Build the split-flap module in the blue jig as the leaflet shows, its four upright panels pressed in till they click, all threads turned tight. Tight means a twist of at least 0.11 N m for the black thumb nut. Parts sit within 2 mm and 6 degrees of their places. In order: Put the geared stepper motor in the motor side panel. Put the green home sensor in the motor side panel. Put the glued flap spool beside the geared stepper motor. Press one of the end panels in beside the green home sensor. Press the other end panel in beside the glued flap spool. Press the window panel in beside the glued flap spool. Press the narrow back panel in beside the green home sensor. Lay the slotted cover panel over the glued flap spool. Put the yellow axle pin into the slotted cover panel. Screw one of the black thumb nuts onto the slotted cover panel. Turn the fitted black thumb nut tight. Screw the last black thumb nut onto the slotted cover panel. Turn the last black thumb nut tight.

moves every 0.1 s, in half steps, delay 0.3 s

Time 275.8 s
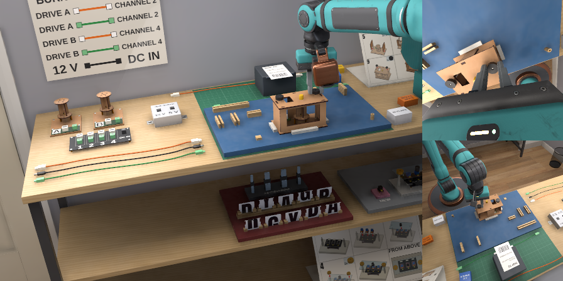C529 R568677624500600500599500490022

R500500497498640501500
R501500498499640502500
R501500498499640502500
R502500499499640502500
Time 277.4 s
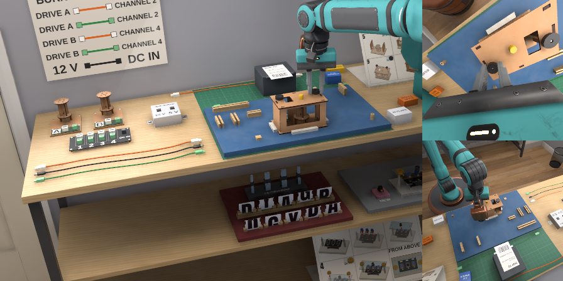C529 R568677624500600500402500520022

R501500499500640500500
R501500498500640500500
R503500499500640500500
R502500498500640500500
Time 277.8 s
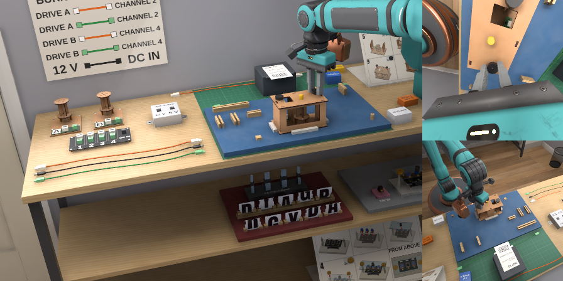C529 R568677624500600500447500585022

R502500498500638500500
R501500498500630500500
R503500496500592500500
hold
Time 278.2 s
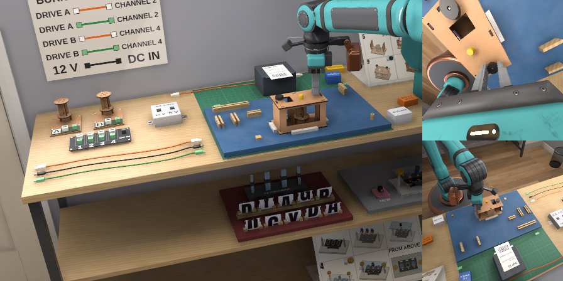C529 R568677624500600500525500597022

hold
R501500499500504500500
hold
hold
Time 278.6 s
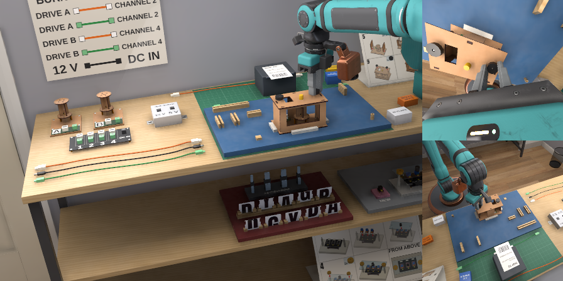C529 R568677624500600500575500566022

R501498498500454500511
R501498498500410500500
R503496497500376500500
R503496498500364500500
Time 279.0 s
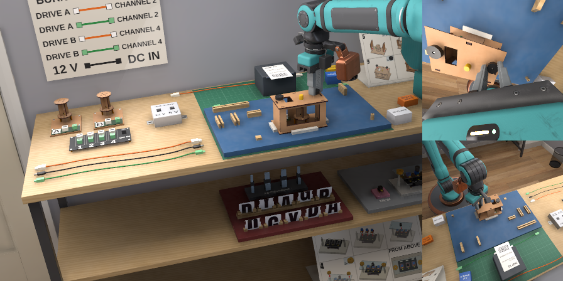C529 R568677624500600500576500565022

R503496496501362502500
R501498498502362499500
R500498498502362500500
R500496498502360500500
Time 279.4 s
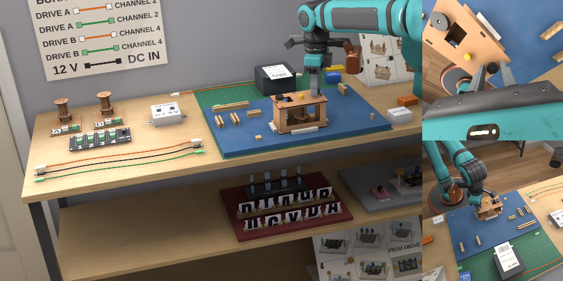C529 R569677624500600500527500596033

R501496498502360501500
R502496497502362501500
R503498497500362500500
R503498498500362500500
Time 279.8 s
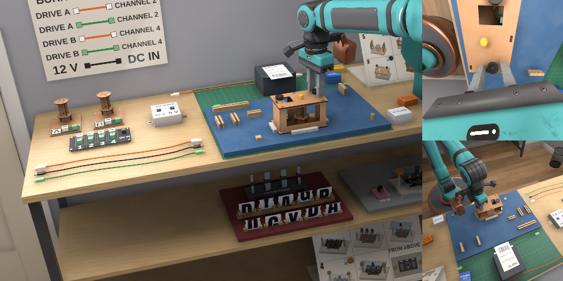C529 R568677624500600500449500586033

R502498499500362500500
R501496498500362502500
R502496498500362502500
R502496498502362500500
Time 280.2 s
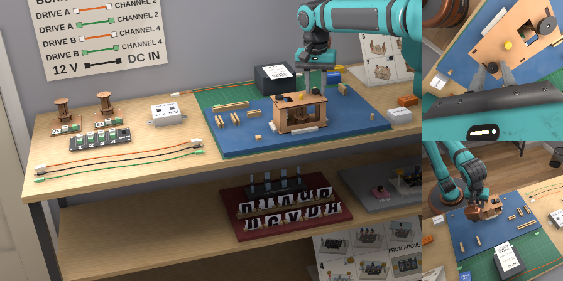C529 R568677624500600500403500523033

R501498498502362501500
R501498498500360500500
R501498499500360500500
R502496499500362500500
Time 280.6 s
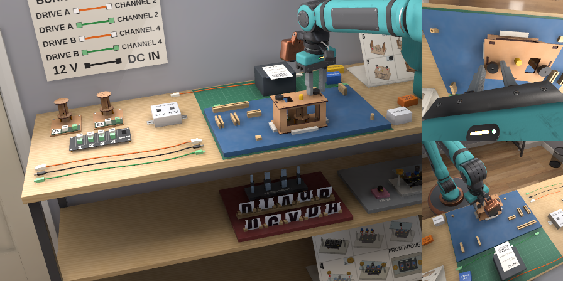C529 R569677624500600500416500446033

R501496497500362500500
R502496498500362500500
R502498498500362500500
R502498498500362500500
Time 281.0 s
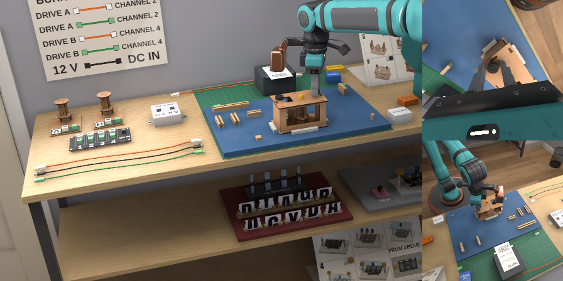C529 R568677624500600500481500402033

R502498496500362500500
R501498498500360500500
R501496499500360500500
R502496499500362500500
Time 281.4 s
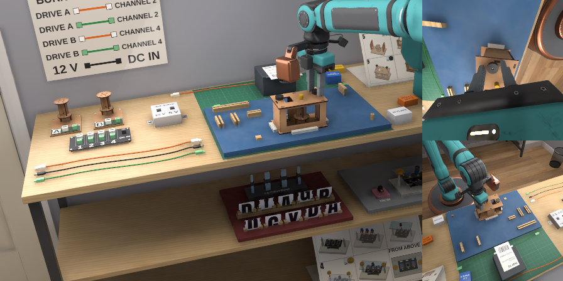C529 R569677624500600501557500418033

R501496497499382498500
R502498498500424498500
R500498498500464498467
hold
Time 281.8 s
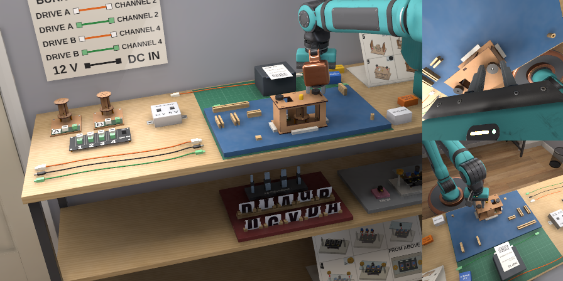C529 R569677624499600500599501485033

hold
hold
R503498496500520500500
R503500496500564500500
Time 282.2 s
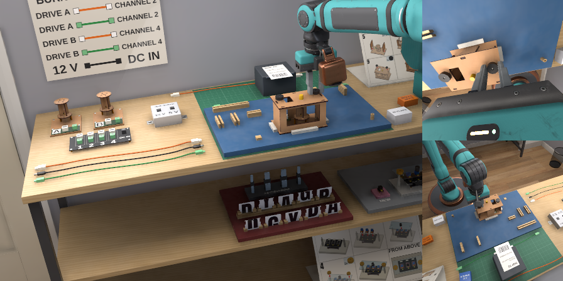C529 R568677624500600500598500518023

R503500496500604500500
R502502498500628500500
R502502498500638500500
R501500498500640500500
